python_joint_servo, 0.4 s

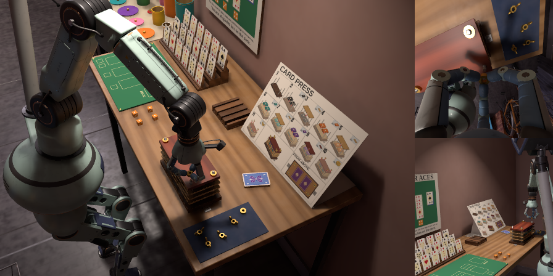R joints 56 16 104 10 55 79, 250 -383 160, 0 0 -100, -77 -63 0, 15, tips 0 -16 132, 13 8 132, -14 8 132. Torso joints 227. Base. Camera -50 -1092 1079, 32 63 -71, 89 -45 0
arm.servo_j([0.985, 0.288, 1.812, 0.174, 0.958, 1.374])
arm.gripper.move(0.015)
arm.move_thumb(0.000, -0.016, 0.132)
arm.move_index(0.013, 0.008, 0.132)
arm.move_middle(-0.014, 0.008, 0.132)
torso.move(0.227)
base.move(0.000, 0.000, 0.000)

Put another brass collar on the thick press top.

arm.servo_j([0.998, 0.298, 1.823, 0.208, 0.938, 1.339])
arm.gripper.move(0.000)
arm.move_thumb(0.000, -0.014, 0.131)
arm.move_index(0.009, 0.005, 0.129)
arm.move_middle(-0.010, 0.005, 0.129)
